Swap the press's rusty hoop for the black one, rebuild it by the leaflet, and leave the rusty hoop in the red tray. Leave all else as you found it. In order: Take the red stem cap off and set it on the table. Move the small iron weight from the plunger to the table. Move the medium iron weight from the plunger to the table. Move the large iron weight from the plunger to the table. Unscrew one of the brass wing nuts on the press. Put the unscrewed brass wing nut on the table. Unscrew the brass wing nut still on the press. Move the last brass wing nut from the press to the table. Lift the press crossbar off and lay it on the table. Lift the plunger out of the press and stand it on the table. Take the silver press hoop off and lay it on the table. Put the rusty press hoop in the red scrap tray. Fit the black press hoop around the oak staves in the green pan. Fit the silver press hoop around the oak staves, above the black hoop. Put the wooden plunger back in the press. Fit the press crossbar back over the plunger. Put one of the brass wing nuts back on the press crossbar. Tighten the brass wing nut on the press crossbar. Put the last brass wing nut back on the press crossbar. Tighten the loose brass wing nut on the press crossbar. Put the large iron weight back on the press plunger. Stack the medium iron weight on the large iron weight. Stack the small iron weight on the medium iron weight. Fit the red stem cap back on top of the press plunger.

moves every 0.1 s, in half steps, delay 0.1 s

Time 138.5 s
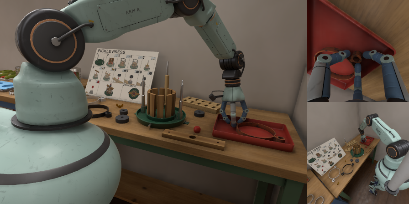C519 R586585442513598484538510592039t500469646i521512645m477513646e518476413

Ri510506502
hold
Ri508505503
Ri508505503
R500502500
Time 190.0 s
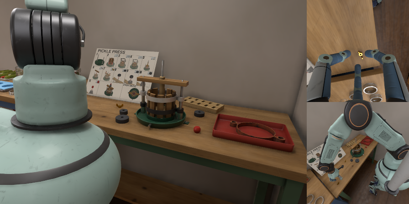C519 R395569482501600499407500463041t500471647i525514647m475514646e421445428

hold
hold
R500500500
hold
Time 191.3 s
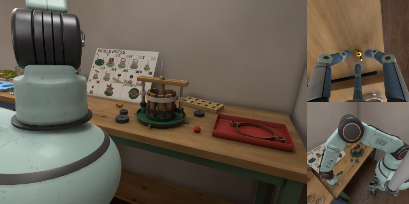C519 R388584485500600500406500466040t500472647i524514647m476514646e415456435

R500514500t500505500i495497500m504498500
Rt500505500i496497500m504498500
Rt500505500i496498500m504498500
Rt500505500i496498500m504498500
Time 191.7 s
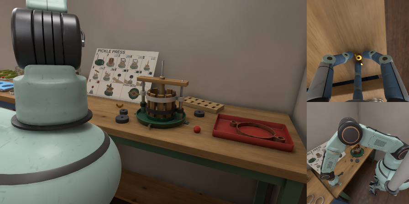C519 R388587485500600500406500466027t500479647i519511647m481511646e415458436

Rt500505500i496498500m504498500
Rt500505500i496498500m504497500
Rt500505500i496498500m504497500
Rt500503500i498499500m504497500
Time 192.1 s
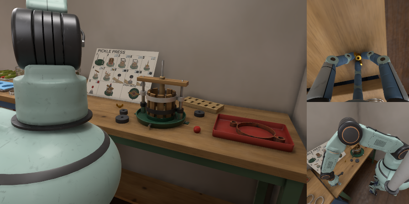C519 R388587485500600500406500466018t500485647i515509647m485509646e415458436

Rt500499500i501500500m504498500
Rm504498500
Rm505498500
Rt500503499i497498499m502499499
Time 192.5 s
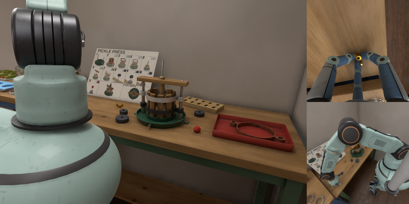C519 R388587485500600501406500466014t500485647i515509647m489506647e415458436

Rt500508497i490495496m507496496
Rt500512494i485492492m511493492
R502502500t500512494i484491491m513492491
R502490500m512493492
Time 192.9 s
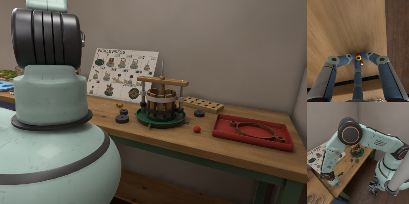C519 R388587485500600501406500466011t500487646i514508646m491505646e415458436

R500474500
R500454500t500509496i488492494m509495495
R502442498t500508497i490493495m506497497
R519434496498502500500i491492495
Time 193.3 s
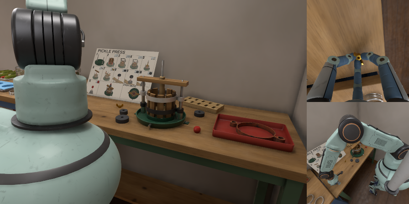C519 R389582485500600501406500466010t500487646i513509646m492504645e416455434

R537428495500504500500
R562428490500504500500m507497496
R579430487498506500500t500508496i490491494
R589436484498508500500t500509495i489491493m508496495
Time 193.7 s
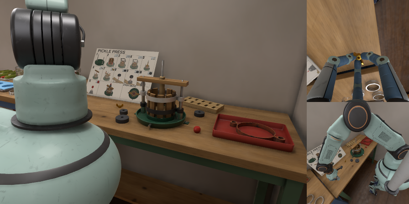C519 R396566484500600501405500468010t500487646i514509646m491505645e423443428

R595440485500508500500t500510495i487490492m509496495
R597446485500508500500t500511494i486490491m510495494
R599448485498508498500i485489491
R597452483498508498500
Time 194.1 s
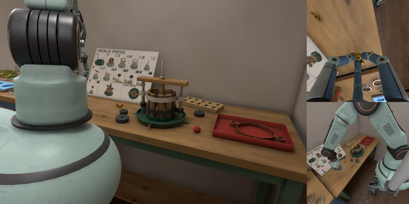C519 R417553480499600501403499474010t500487646i514508646m492505645e435432419

R599454483498510500500i486489491
R601454484500510500500
R601458484500510498500
R603460484498510498500
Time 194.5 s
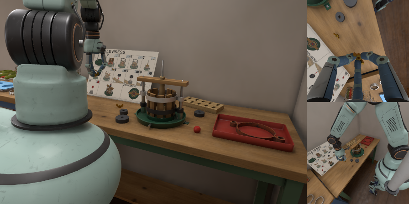C519 R438543477499600501402499481009t500487646i514508646m492505645e445425411

R603462482498508498500
R603466482500508498500
R605468482500508500500
R607474482498508500500
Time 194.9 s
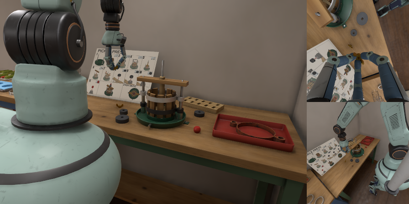C519 R461535473500600501401500488009t500487646i514508646m492505645e453422403

R607480482498508498500
R599494485500506498500t501511494m509496495
R584510487500504498500
R554524491
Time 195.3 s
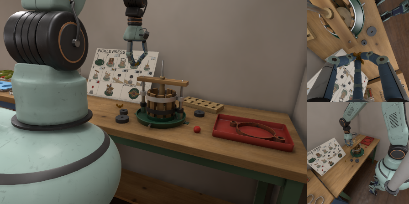C519 R484531469499600500400499493009t500487646i514508646m492505645e460421401

R525528495
R506518499
R500506500
hold
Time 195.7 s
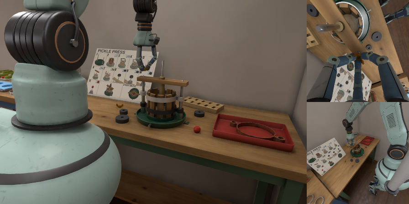C519 R491535468500600500400500494009t500487646i514508646m492505645e464423403

R498500500500502500500
Rt501511494i486488490m508496496
R500500500
hold
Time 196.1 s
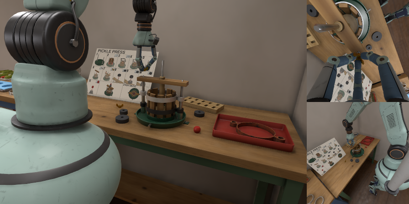C519 R491535468500600500400500495009t500487646i514508646m492505645e464423403

hold
R497516504
R497530506
R497530504
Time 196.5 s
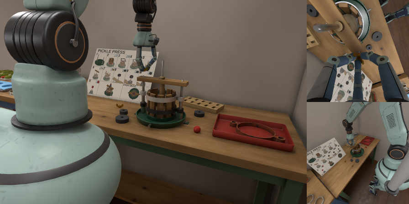C519 R491537468500600500400500495010t500487646i514508646m492505645e464424404

R500520502
R500510498
hold
Rt501511495i485488491
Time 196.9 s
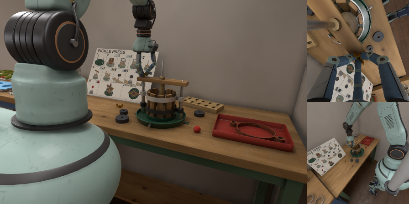C519 R490541468500600500400500495010t500488645i514508646m492505645e465425406

Rt501511495
Rt501511494m508496496
Rt501511494
Rt501511494
Rt501510494
R500502500500506500500t501510494i485488490
R502502500500544500500t501510495m507496496
R502502498500584500500t501510495
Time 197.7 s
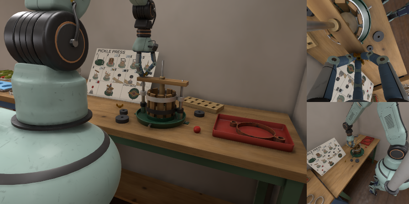C519 R490541468500600500400500501010t500488645i514508646m492505645e465425406

R503502496500602500500t501511495
R503502496500606500500t502511495
R503502496500606500500t502511495
R501502496500606500500t502511495
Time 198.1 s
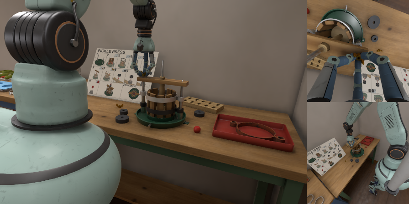C519 R491541468500600500428500569010t500488646i514508646m492505645e465425406

R501502496500606500500t502511495
R499502496500608500500t502511494
R496502497500606502500t502511494
R496502497500606502500t502511494
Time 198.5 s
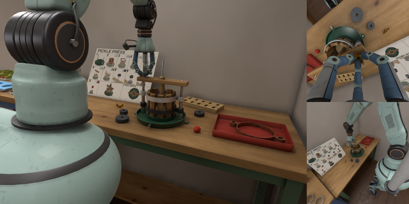C519 R491541467500600500498500600010t500488646i514508646m492505645e465425405

R496502499500606500500t502511494
R496502499500606500500t502510495
R496502499500606500500t502511495
R494502501500606500500t502511495
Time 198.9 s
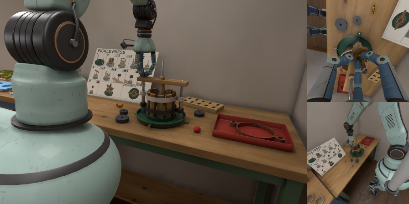C519 R491541467500600500570500571010t500488646i514508646m491505645e465425405

R494502503500606500500t502511495m507497497
R495502503500606500500t502511494
R495502503500606500500t501511494
R497502506500598500500t501508496i488491493m506497497
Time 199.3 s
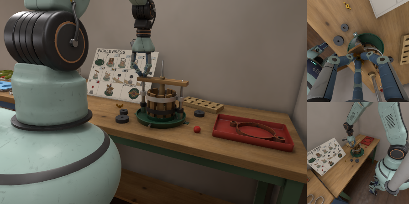C519 R490541466500600500600500500010t500488646i514508646m491505646e465424405

R497502504500562500500t500502499i496497498m502499499
R499502504500524500500t500499500i501500500m499500500
Rt500496500i503501500m497501500
Rt500495500i504502500m495502500
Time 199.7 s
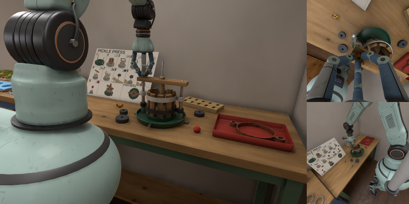C519 R490541466500600500593500462012t500487646i515510646m490506646e464424405

Rt500484501i513507500m484509500
Rt500482501i511506501m486508501
Rt500483500i506503500m490506500
Rt500495500i501500500
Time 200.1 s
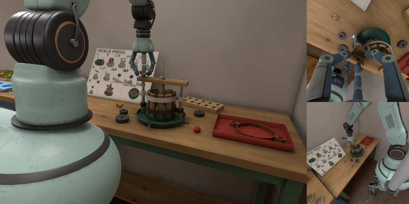C519 R490542467500600500593500462040t500471646i525515646m477513646e465425405

Rt500502500i499499500m499501500
hold
Rt500503500
hold
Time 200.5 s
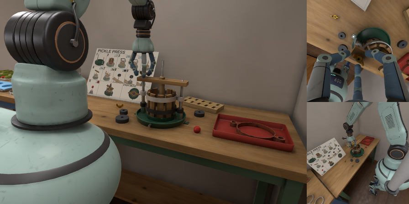C519 R490542467500600500593500463042t500471646i525514646m475514646e465425406

hold
R502500500500450500500
R504500501500402500500
R504500501500386500500
R502500500500386502500
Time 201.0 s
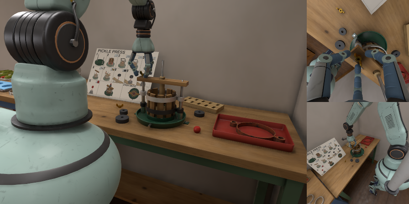C519 R490542467500600500600500498041t500471646i525514646m475514646e465425406

R500500500500384502500
R500500502502392500500
R505494511502432500500
R509490519500476500500
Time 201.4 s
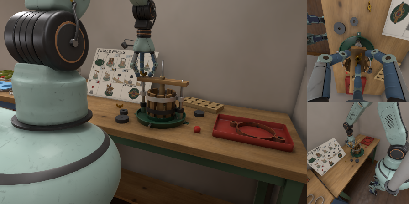C519 R491542467500600500568500573041t500471646i525514646m475514646e465425406

R500494528
R491498533
R497500536
R512502534
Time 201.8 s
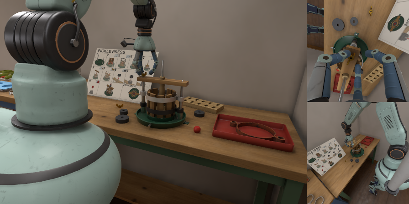C519 R491540473500600500560500580041t500471646i525514646m475514646e465426408

R527500524
R537500509t500504499
R538500491
R532502474t500505499
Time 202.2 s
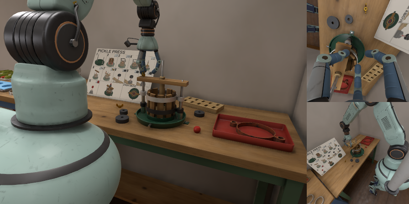C519 R495540478500600500560500580043t500468647i525514646m475514646e468429412

R515502464t500504500
R499500462
R480500467t500498501
R467502477t500496501
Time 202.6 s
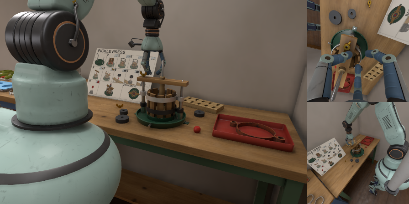C519 R499540472500600500560500580038t500477645i525514646m475514646e469427409

R462502497t500494501
R462502515t500492502
R472502530t500493502
R489502539t500496501
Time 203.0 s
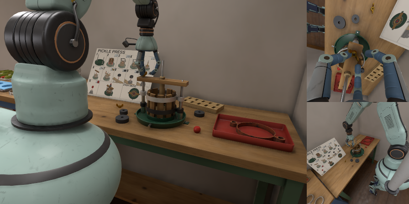C519 R492540470500600500560500580041t500472646i525514646m475514646e466426407

R509502536
R525502526t500502500
R535502511t500504499
R539500495t500506499
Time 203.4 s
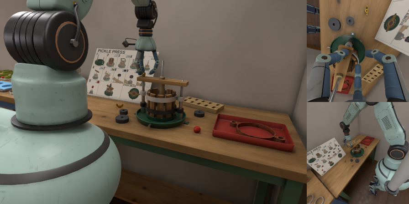C519 R493541477500600500560500580045t500465648i525514646m475514646e467429412

R534502476t500506499
R521502463t500504499
R501500460
R483500465
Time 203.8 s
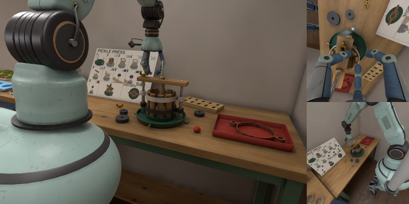C519 R499541474500600500560500580040t500474646i525514646m475514646e469429410

R469500478t500497501
R463500493t500495501
R464502511t500495502
R470504528t500495502
